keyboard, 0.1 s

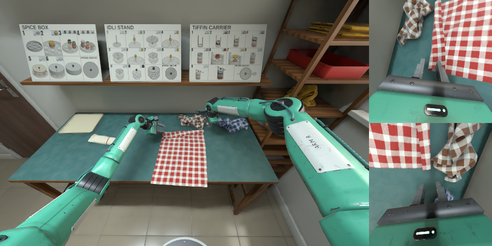R 170 627 683, 0 96 28, -26 -27 93, 30. L -152 644 647, 58 70 41, 1 50 -87, 30. Base. Head 0 42. Camera 1506, 0 67 74, 100 0 0

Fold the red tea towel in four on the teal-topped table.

R> a1 r2 s8 q3 l1 L> a1 r4 s6 i1 e2 j2
